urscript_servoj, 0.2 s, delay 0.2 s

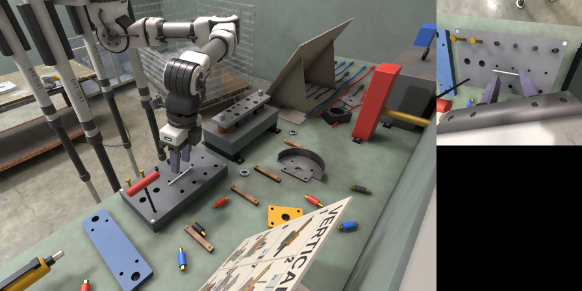R joints -25 90 90 106 81 85 94, 643 -252 931, -13 -11 -99, -9 99 -10, 40. Torso joints 667. Base. Camera 966 -596 1343, -41 67 -62, 87 48 -5
servoj([-0.4435, 1.5726, 1.5644, 1.8565, 1.4211, 1.4868, 1.6486])
rq_move(161)
set_torso([0.667])
set_base([0.000, 0.000, 0.0000])

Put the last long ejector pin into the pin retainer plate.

servoj([-0.5150, 1.5254, 1.5392, 1.8566, 1.3569, 1.4334, 1.4539])
rq_move(205)
set_base([0.000, 0.000, -0.0001])
